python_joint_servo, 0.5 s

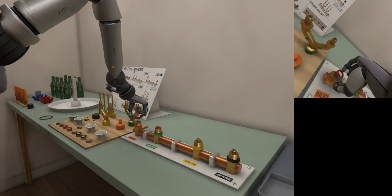R joints 135 30 -4 118 30 31 -32, 471 -296 73, 3 3 -100, 86 -50 1, 10, tips 15 23 91, 15 53 92, 6 37 56, -8 35 49. Torso joints 761. Base. Camera -184 -717 318, 85 49 -20, 50 -87 -1
arm.servo_j([2.355, 0.527, -0.076, 2.063, 0.522, 0.541, -0.555])
arm.gripper.move(0.010)
arm.move_thumb(0.015, 0.023, 0.091)
arm.move_index(0.015, 0.053, 0.092)
arm.move_middle(0.006, 0.037, 0.056)
arm.move_ring(-0.008, 0.035, 0.049)
torso.move(0.761)
base.move(0.000, 0.000, 0.000)

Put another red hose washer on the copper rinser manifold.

arm.servo_j([2.295, 0.538, -0.050, 2.045, 0.490, 0.587, -0.538])
arm.gripper.move(0.000)
arm.move_thumb(0.015, 0.026, 0.090)
arm.move_index(0.015, 0.049, 0.090)
